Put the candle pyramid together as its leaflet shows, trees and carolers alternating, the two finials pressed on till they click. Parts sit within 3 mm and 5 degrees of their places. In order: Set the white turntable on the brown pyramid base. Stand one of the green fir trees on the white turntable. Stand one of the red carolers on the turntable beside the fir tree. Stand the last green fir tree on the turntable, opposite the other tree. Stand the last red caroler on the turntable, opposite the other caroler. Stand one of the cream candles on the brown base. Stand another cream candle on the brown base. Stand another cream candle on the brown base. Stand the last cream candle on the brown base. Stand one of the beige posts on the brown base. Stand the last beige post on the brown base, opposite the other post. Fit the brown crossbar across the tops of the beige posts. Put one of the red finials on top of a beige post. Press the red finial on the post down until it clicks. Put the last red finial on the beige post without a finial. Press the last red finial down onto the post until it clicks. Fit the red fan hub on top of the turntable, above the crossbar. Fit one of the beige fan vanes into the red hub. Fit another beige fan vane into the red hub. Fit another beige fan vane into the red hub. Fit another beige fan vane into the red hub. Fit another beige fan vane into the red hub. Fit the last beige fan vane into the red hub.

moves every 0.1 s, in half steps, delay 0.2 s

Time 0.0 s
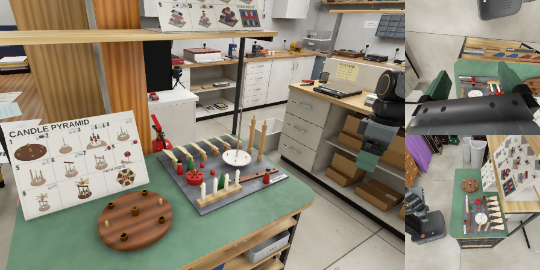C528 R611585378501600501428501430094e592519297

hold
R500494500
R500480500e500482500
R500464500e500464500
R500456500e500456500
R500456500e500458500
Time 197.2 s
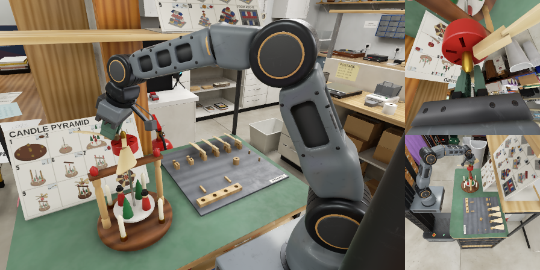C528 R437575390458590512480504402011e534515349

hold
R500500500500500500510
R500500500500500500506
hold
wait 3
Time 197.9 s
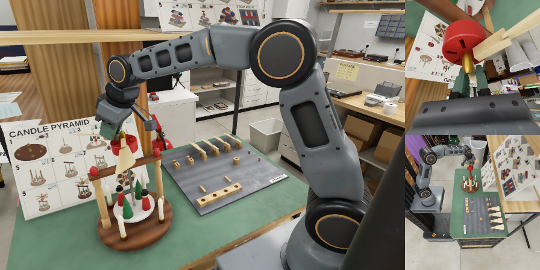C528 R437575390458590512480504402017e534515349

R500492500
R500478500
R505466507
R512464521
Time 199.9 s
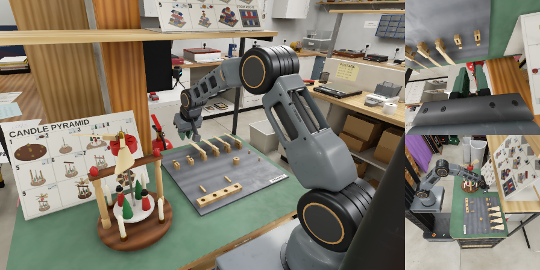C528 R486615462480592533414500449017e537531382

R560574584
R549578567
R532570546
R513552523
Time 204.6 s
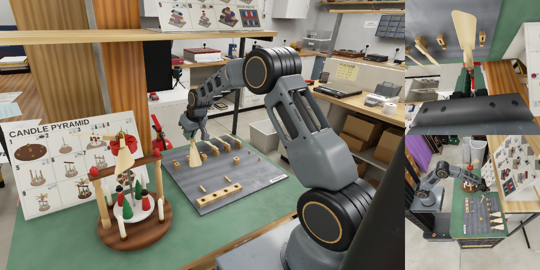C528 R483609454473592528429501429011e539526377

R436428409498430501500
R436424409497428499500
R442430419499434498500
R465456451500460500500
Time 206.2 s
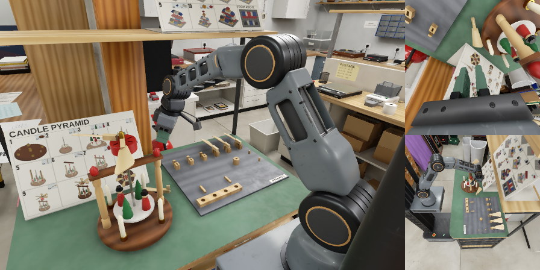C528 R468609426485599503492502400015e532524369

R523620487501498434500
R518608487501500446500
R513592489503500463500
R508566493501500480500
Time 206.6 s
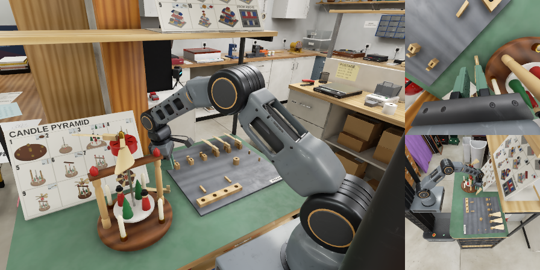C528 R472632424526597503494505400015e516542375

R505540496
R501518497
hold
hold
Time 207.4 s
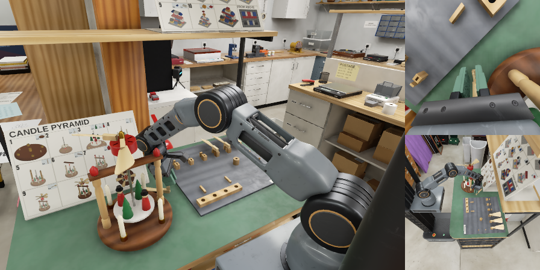C528 R473643423534594504494506400015e512550377

R501522502
R500514500
hold
R500500500
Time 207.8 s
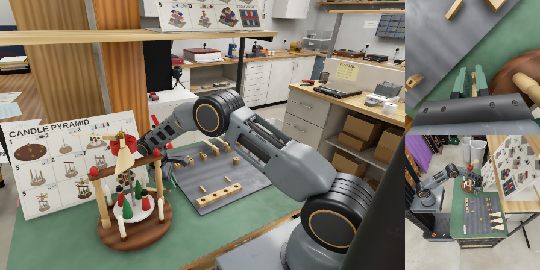C528 R473648423534594504494506400015e511553378

hold
R500500500500500500485
R500500500
hold
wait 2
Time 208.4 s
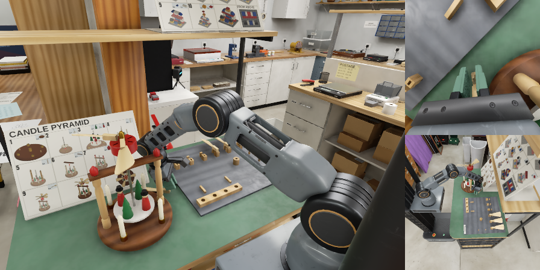C528 R473648423534594504494506400010e511553378

hold
R500498500
R500488500
R500472500
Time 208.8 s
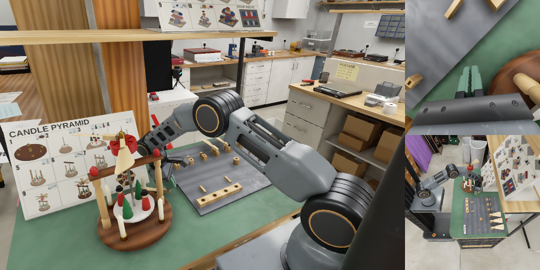C528 R473647423534594504494506400003e511553378

R502446499498500501500
R504424500494504502500
R516414503481514507500
R531412508466526513500
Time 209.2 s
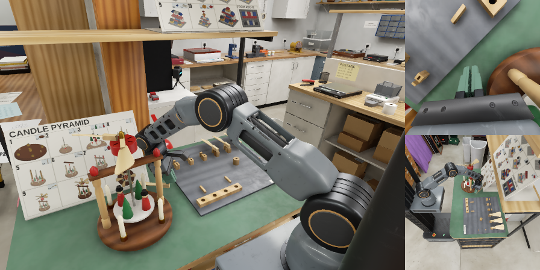C528 R473637423533594502493504400003e514547377

R553428516456534519500
R572448522450540525500
R586478525450544532500
R589504526451546534500
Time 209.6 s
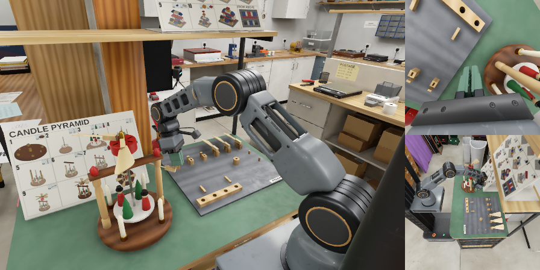C528 R484621426516593467472473408003e526540383

R582534525454548537500
R572556522457550540500
R565564520460550541500
R564566523464548541500
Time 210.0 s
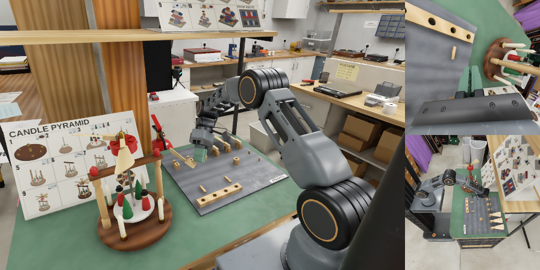C528 R502627431475575439457434438003e542544396

R560560524474540533500
R552548523482526522500
R533536515492514512500
R515526507
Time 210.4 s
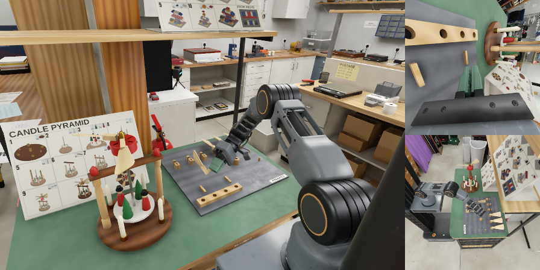C528 R515640436440550438462414467003e556558406

hold
R500504500
hold
hold
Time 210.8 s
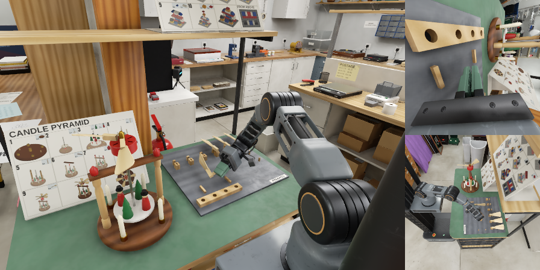C528 R517643437438549439463413468003e558561407

hold
R500504500
R500508500
R500510500
R500510500
R500510500
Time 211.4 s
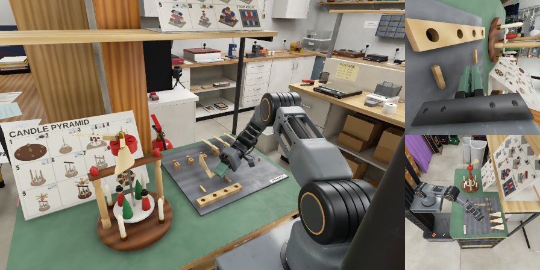C528 R517645437438549439463413468003e558562407

R500510500
R500510500
R500510500
hold
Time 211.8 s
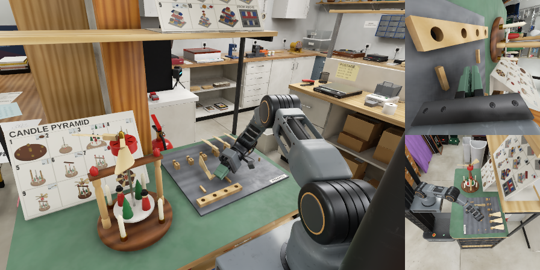C528 R517647437438549438463413468003e558564408

R500502500
hold
hold
R500500500500500500515
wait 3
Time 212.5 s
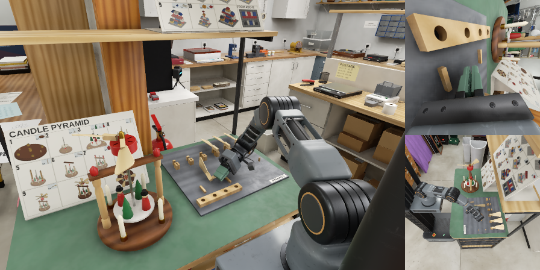C528 R517648437438549439463413468003e558565408

hold
hold
hold
hold
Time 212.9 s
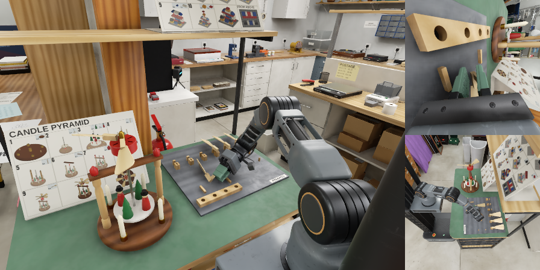C528 R517648437438549439463413468018e558565408

R506498504
R516494515
R531488531
R547482546
R544476543
R521478522
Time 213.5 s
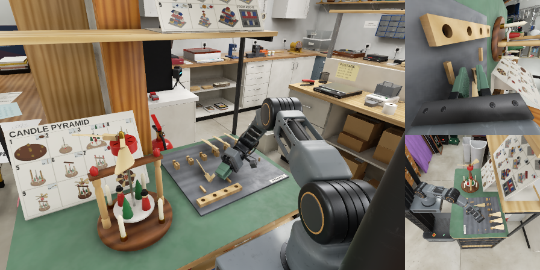C528 R522646442438549439463413468018e561568409

R501480504
R497484499
R500492500
hold
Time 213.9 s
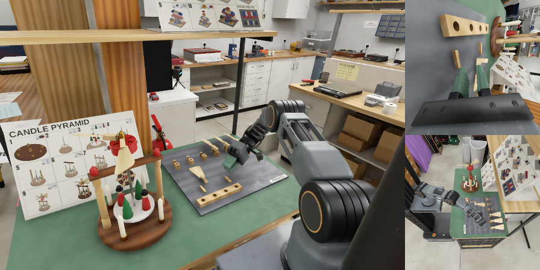C528 R526641446438549439463413468018e563567409

hold
R489498498502500495497
R477500496507502491500
R468504495518504478500
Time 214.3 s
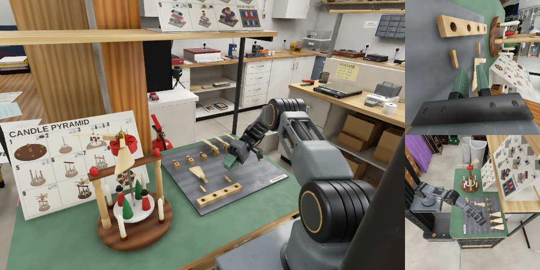C528 R526641446439550439462414467018e562566408

R464508494530504465500
R461504493538506454500
R460502491540508448500
R462496491541508444500
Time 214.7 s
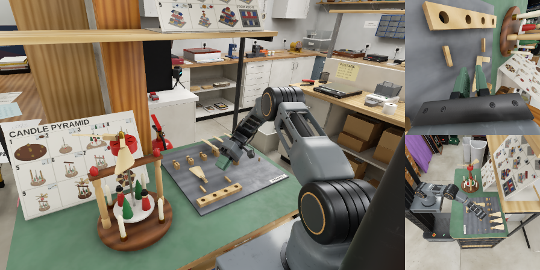C528 R517642444455578457438438452015e555552403

R464492490540508442500
R465488487540510440500
R467486485540510440500
R467486485538510441500
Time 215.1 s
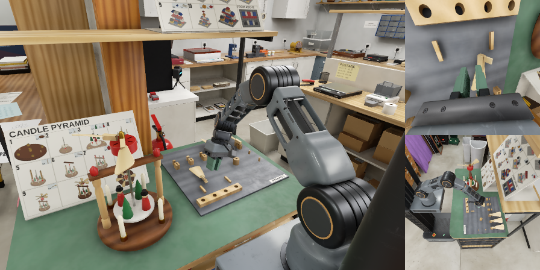C528 R510641442488598482419480445015e542538391

R468488482535510440500
R472498483531510446500
R478510482525508454500
R486518486517506470500
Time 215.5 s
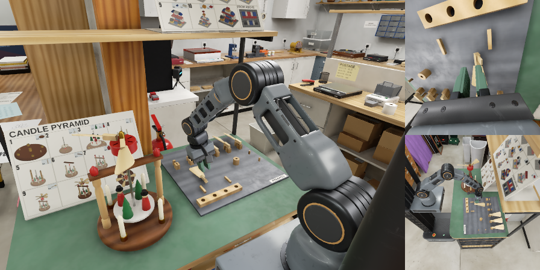C528 R503638438530595508417530453015e529538383

R491520488509502484500
R496512495
hold
hold
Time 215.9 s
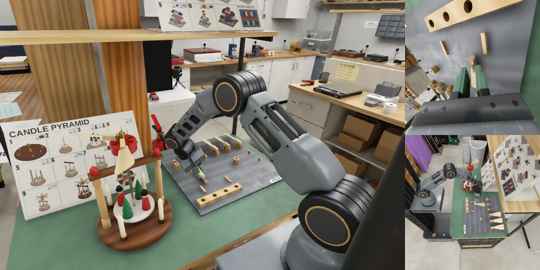C528 R500642436544589514422546458015e522543382

hold
R504508500500502500500
R507518502500504500500
R508520504
R508518504
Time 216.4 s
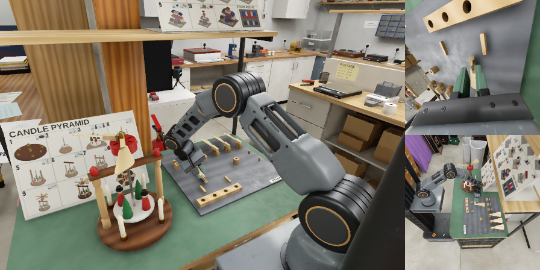C528 R501643436544589514421546458015e522544383

R505510502501500502500
hold
R501500502
hold
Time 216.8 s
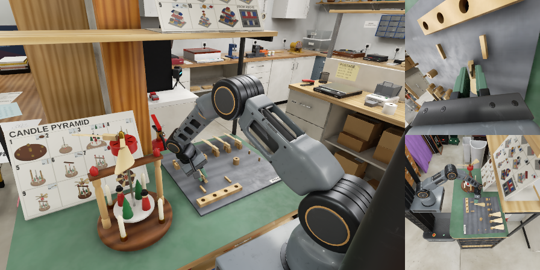C528 R502646437544589514421545459015e522545384

R500500500500500500485
hold
hold
hold
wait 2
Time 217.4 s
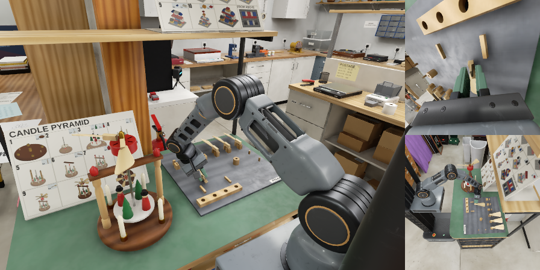C528 R502646437544589514421545459005e522545384

hold
hold
R500498500
R500486500
R503470501
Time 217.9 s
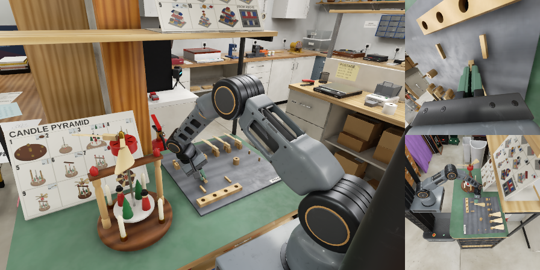C528 R502646437544589514421545459003e522545384

R511450500500502504500
R523434500496504512500
R546428502492508531500
R563432504491514550500
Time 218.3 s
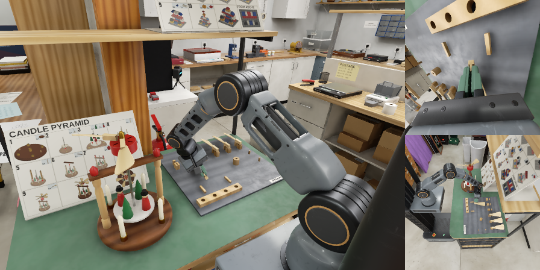C528 R504638437541590513419543460003e527537381

R577442507493520562500
R585452511495524566500
R586466513496524563500
R585476511499524560500
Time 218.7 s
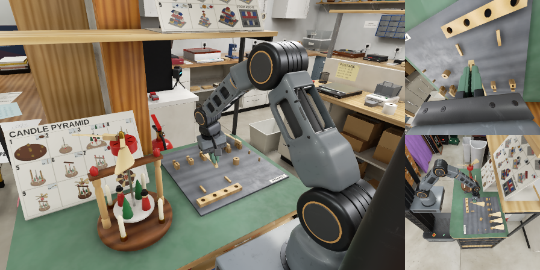C528 R518624438504600506405506469003e549521375

R585484509503524559500
R583494505505526558500
R582512497505528560500
R578530492509532563500
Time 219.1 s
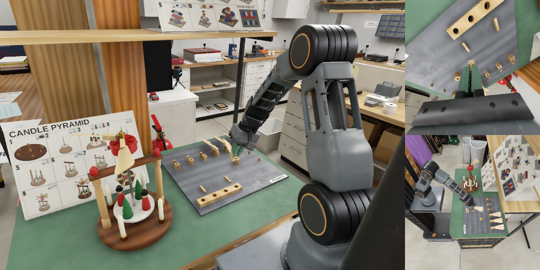C528 R538619440461591509409462486003e566517373

R566552484512536566500
R552572478514536561500
R535584478512532549500
R520584484509524535500
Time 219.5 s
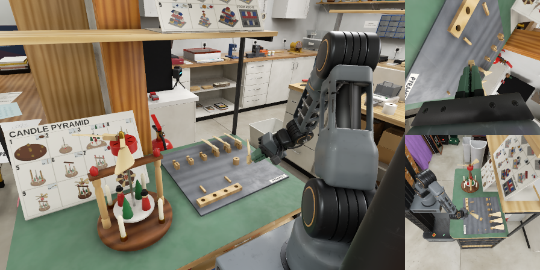C528 R554628437427562528435424502003e582526383

R507564491504512518500
R500542496502504506500
R499520498
hold
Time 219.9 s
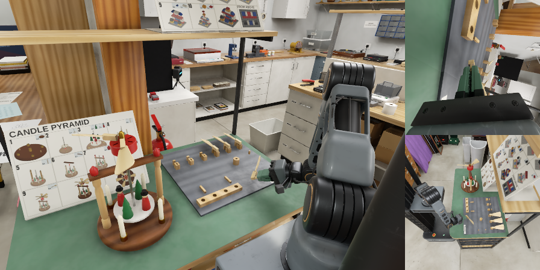C528 R557645434421543543455411505003e591541394

hold
hold
hold
R500504500
R500508500501500497500
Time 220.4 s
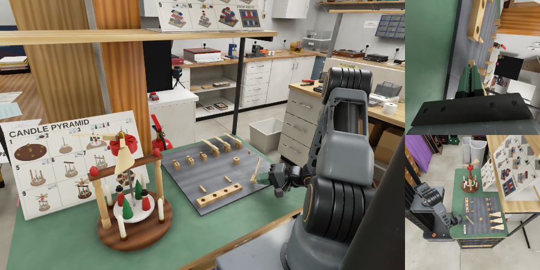C528 R557645434421543543454411505003e591542394

R501508502
R501508502
R500506500
R500506500
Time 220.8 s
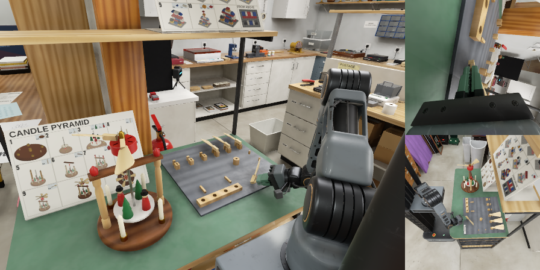C528 R557647434421544543453412505003e591543395

R500506500
R500506500
hold
hold
